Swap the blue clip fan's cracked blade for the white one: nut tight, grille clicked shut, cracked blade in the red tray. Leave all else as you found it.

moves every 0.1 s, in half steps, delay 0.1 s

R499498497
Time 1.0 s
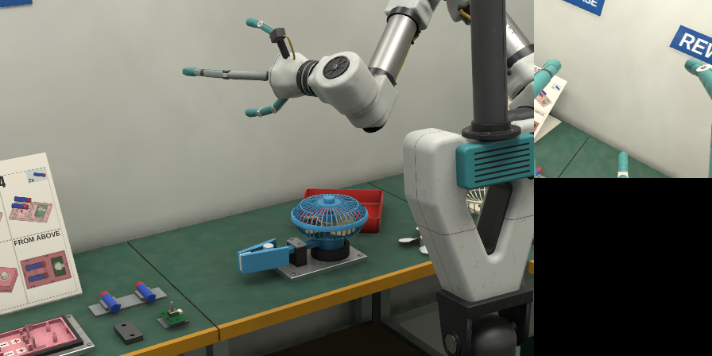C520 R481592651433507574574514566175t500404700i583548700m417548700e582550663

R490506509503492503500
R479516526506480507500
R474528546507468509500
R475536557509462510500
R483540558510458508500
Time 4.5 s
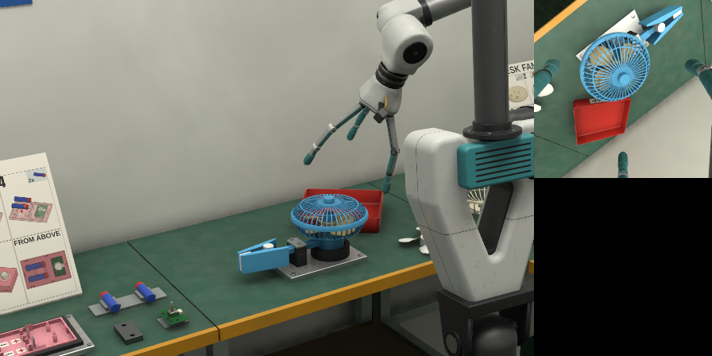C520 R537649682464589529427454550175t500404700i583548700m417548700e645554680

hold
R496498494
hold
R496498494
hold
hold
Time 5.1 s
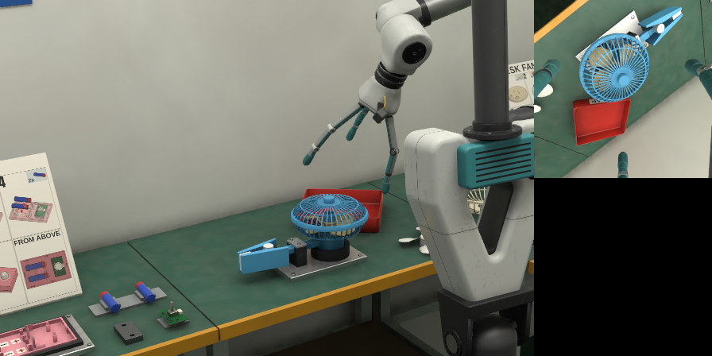C520 R537649681464589528427454550175t500404700i583548700m417548700e644554680

hold
R480518508493506495500
R461540519485516490500
R446564531470532478500
R443580532458546469500
R452590527452556463500
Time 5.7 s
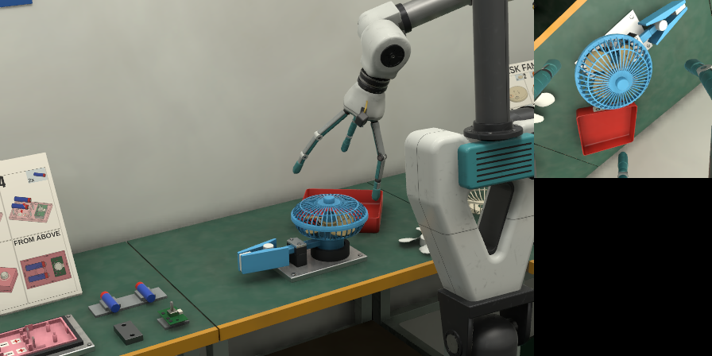C520 R531658685476595520432469566175t500404700i583548700m417548700e630558685

R461598519455558462500e373570542
R474598512465546468500e398568534
R485590505480528480500e429556525
R496568500491514490500
R501546498
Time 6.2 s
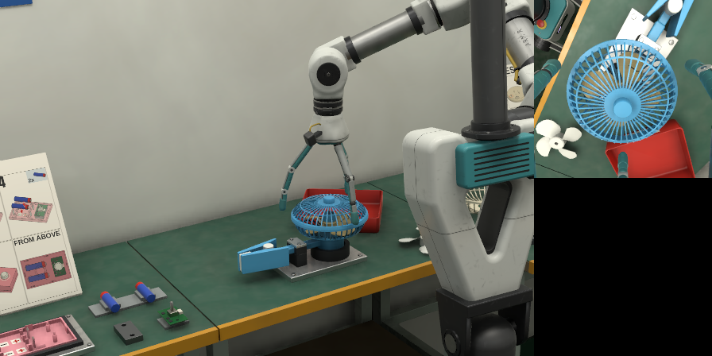C520 R527678687500600500451500587175t500404700i583548700m417548700e610570692

R501524498
hold
hold
hold
hold
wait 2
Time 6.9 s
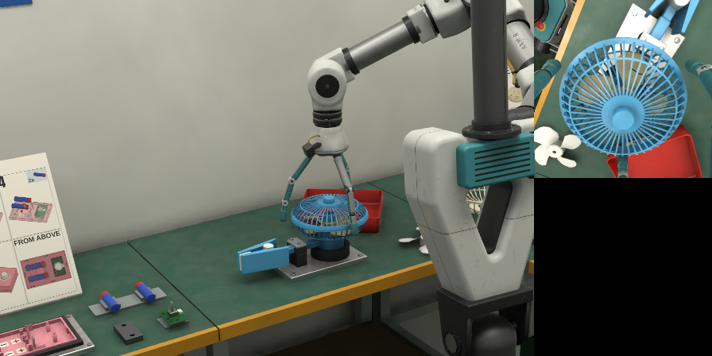C520 R527681687500600500452500588175t500404700i583548700m417548700e609572693

R501496498
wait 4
R498500499t500505500i495497500m505497500
Rt500511500i490495500m510495500
Rt500512500i490494500m510494500
Rt500511500i491494500m509494500
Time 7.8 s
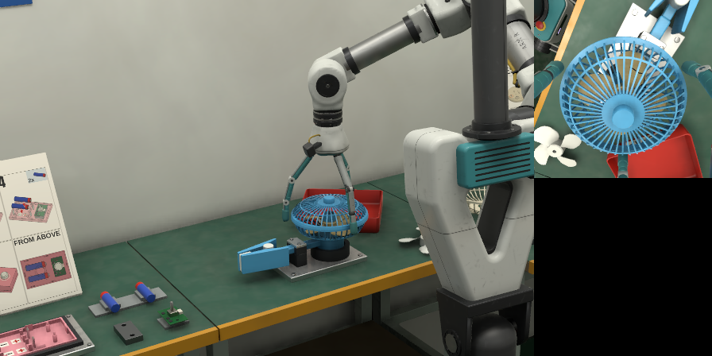C520 R527681687500600500452500588162t500412699i575544699m424544699e609572693

Rt500506502i492495503m508495503
Rt500518504i476486505m525486505
Rt500532505i459476505m541477505
Rt500536504i456474503m545475503
Rt500535504m545475503
hold
Rm545475503
hold
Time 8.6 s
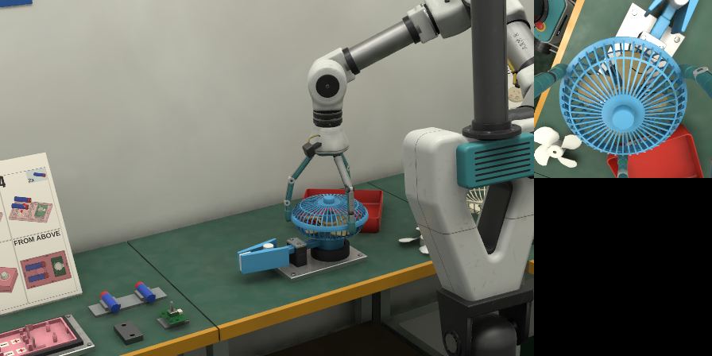C520 R527681687500600500453500588158t500415699i573543700m426543700e609572693

R498496499
R498492499
R498488499
R499482497
R499476497
R499474497
R499476497
R499476497
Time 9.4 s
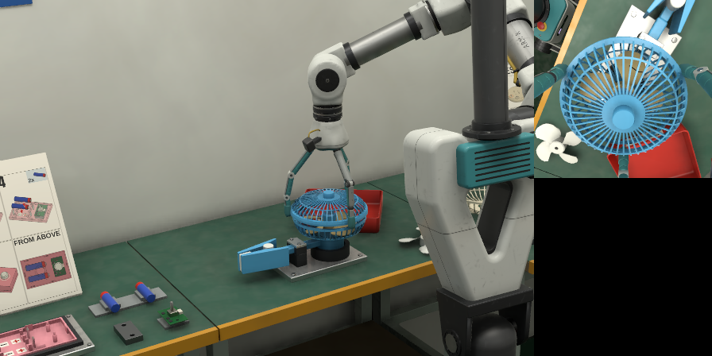C520 R527677687500600500452500588158t500415699i574543700m426544700e610571693

R501478498
hold
hold
hold
hold
R491484501500504500500
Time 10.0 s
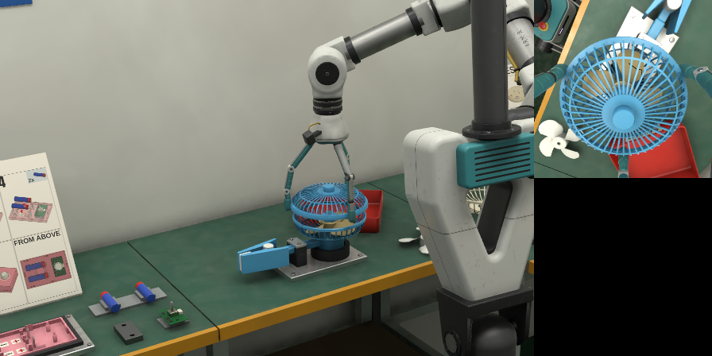C520 R527675687500600500452500588158t500415699i574543700m426544700e611570692

R478472507500508500500
R447468521500522500500e458494486
R418474536500536500500
R389484550500554500500
R373492559500568500500
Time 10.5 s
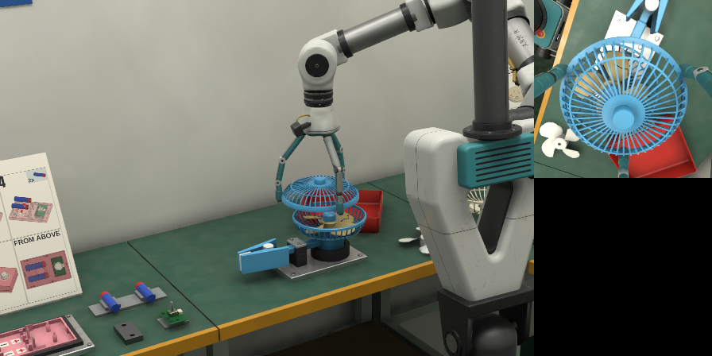C520 R519670692500600499465501594158t500415699i574543700m426544700e601570690

R365504563501580503500
R365516563501584503500e382578484
R376544558501586503500e383602486
R389574552500586504500e395622491
R414604541501582503500e417632493
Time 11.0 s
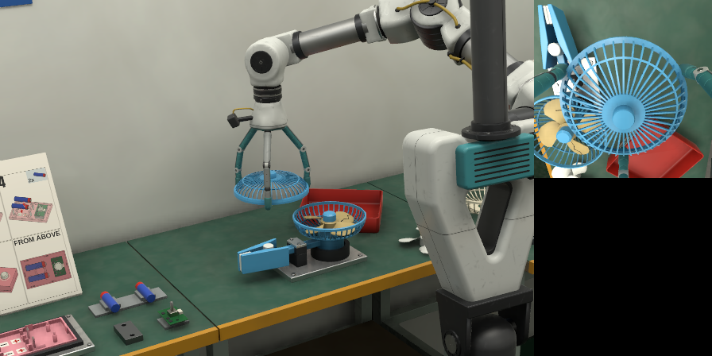C520 R492674705499600498521502598158t500415699i574543700m426544700e576586686

R440622529501576503500e437630496
R464620516501562503500e461614501
R482606508503548503500e477590504
R493578502503528503500i456475503m544473503e490562505
R499552497502514501500e492540499
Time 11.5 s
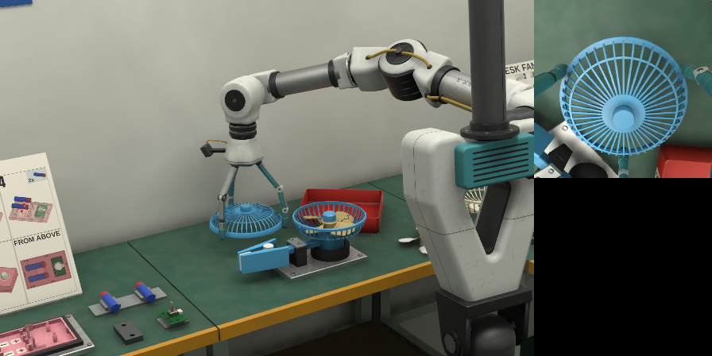C520 R481697710498600499563502578158t500415699i574543700m426544700e568607686

R501528498502506501500
R500512496
hold
hold
hold
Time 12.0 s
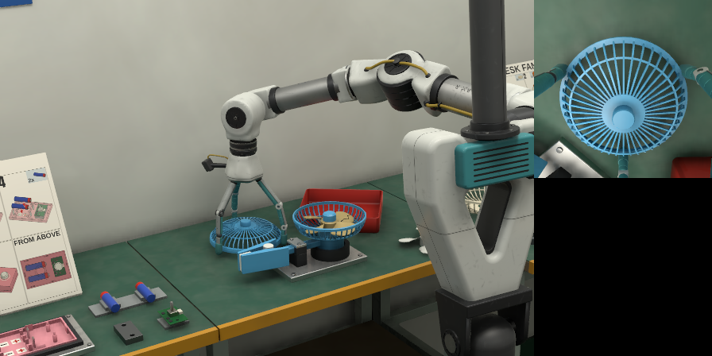C520 R481702710497600500566502575158t500415699i573544700m426543700e568609686

hold
R501500498
R501504498
R501506498
R499508497
R499498497
Rm545475503
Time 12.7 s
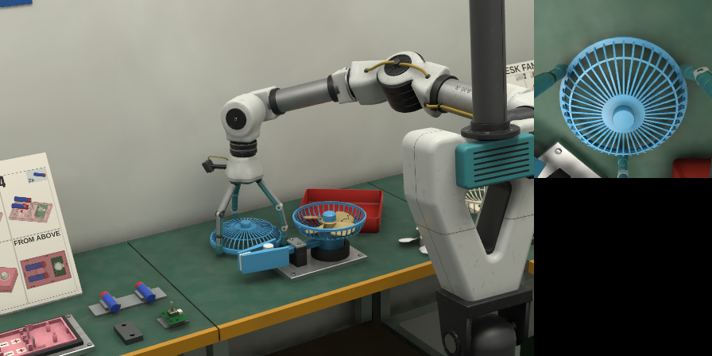C520 R481703710498600500566502575158t500415699i573544700m426543700e567610686

hold
hold
hold
hold
Rt500525504i467480504m534480504
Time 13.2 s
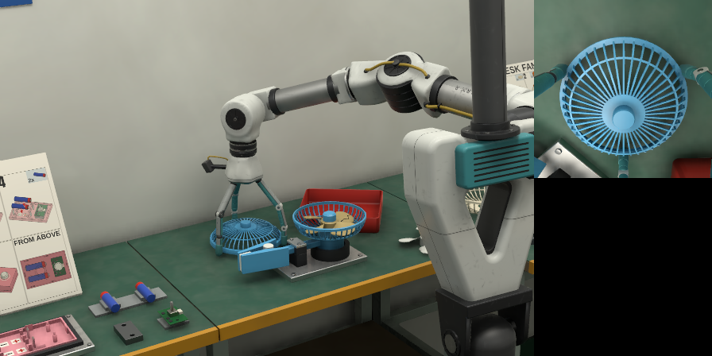C520 R481703711497600500566502575159t500415699i574544700m426544700e567610686

R499496497t500508502i489494503m511493503
R499494497t500499500i500501500m499500500
R499490497t500499500i501501500m499501500
R501476496t500499500i501501500m499501500
R501462496t500498500i501500500m499501500
R501444496t500494500i504502500m496502500
R500436496t500491500i507503500m494503500
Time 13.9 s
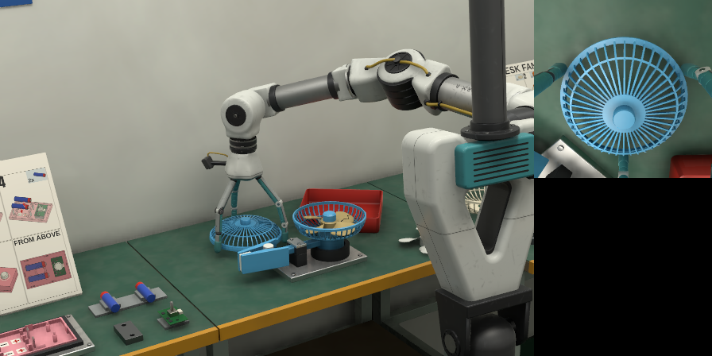C520 R481699711497600500566502575165t500411699i576546700m423546699e568607687

R499448497
hold
hold
hold
hold
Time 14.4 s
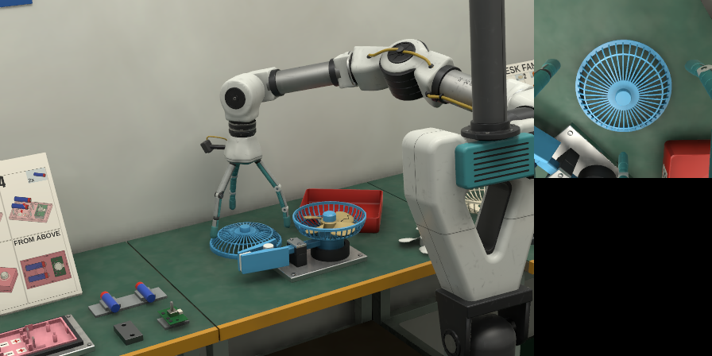C520 R481692711497600500566502575175t500403699i583549700m417549699e569603686

R501476496502514501500t500506500i496497500m505496500
R504454495504530506500t500512500i491494500m510494500
R509432493508558518500t500512500i490494500m510494500
R518424487512580532500t500512500i491494500m510494500
R528424483512594543500t500512500i490494500m510494500e609382523
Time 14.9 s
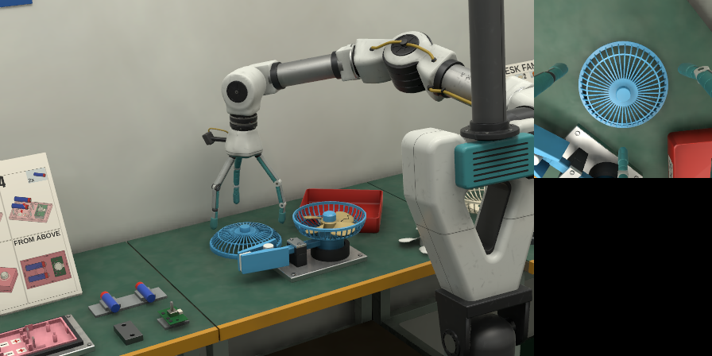C520 R481685710492600504580504560154t500417699i572542700m428542700e576594689

R534430477508598552500t500512500i491494500m510494500e608374508
R542440473502600556500t500512500i490495500m510494500e601378493
R545448472495600558500t500512500i490495500m510494500
R549458467486600555500t500512500i490495500m510494500e576412479
R551466468477598551500t500512500i490494500m510494500e563430479
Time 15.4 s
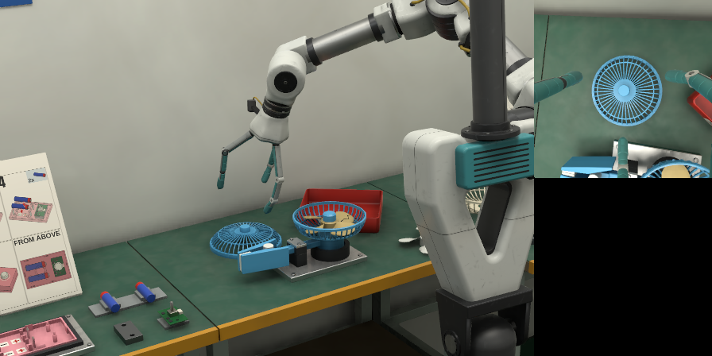C520 R487671708465591524593536497115t500437699i556533700m445532699e596568687

R553472466466600545500t500512500i490494500m511494500e559458492
R554478469458600538500t500512500i490494500m511494500
R554482469453600534500t500512500i490494500m511494500e545474493
R554488469451600529500t500512500i490494500m510494500e543484499
R554492469450600526500t500512500i490494500m510494500
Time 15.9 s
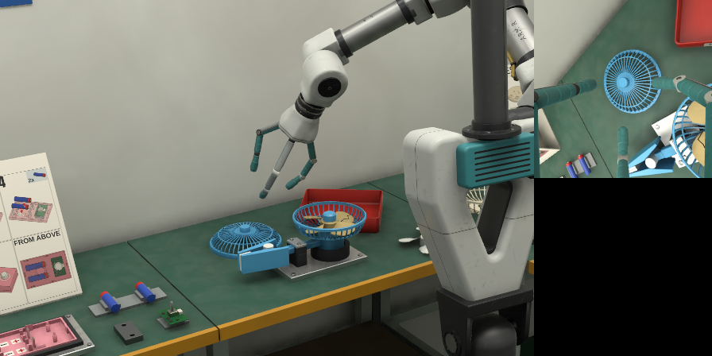C520 R498666702458586530552550431075t500458699i540523700m462522699e607559684

R554494469449600522500t500512500i490494500m510494500
R554496471448602515500t500505500i489494500m504498500
R553496473447602506500t500504500i495497500m504498500
R551500472444602496500t500501500i499499500m501500500e512512513
R550500474445600486500t500508498i492495497m510494497e505524521
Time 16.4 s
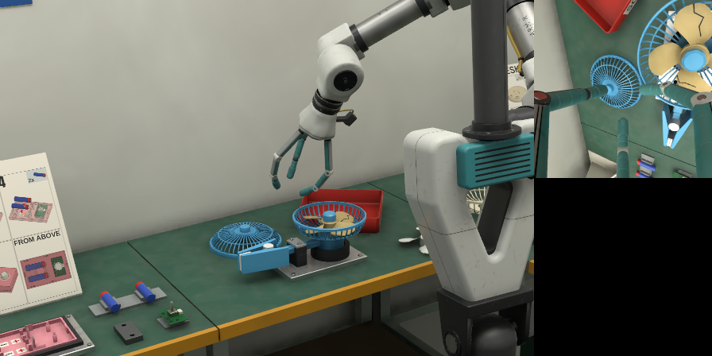C520 R510666696467591525483521404048t500471699i527516700m473516700e612556682

R551506472448600480500t500501500i498499500m502499500e493526519
R553510473453600476500t500504499i494496499m505497499e489534524
R554524471460602475500t500496501i502501501m497501501e482530519
R554538471467600475500m498501501
R540550479479576482500i503502501
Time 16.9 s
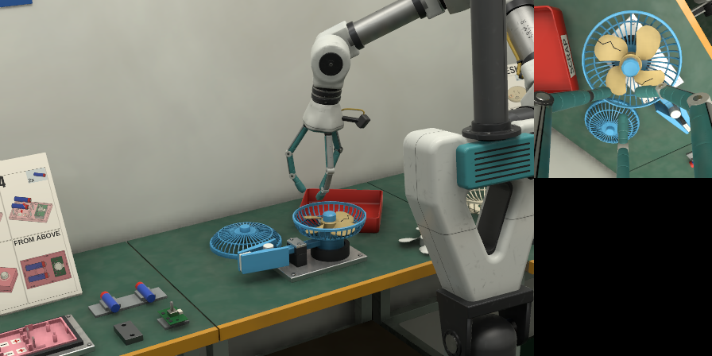C520 R524670689495600504418498442042t500472699i523513699m476514699e610561686

R520552486489548489500
R507548494
R501540496
R499526497500502500500
hold
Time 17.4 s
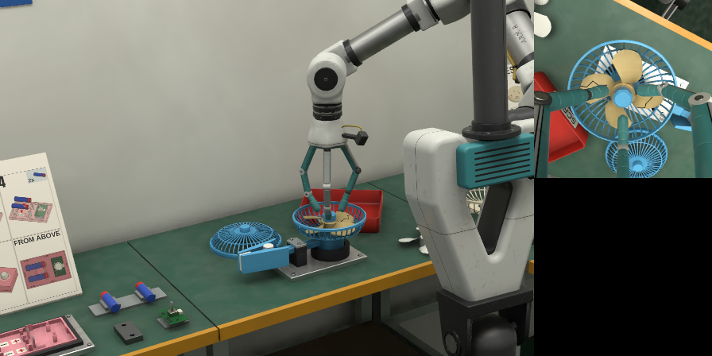C520 R527679687500600500408500461044t500472699i524514700m475514700e606564688

R499502497
hold
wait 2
Rt500503500i497499500m503499500
Rt500508500i492496500m508496500
Rt500512500i489494500m511494500
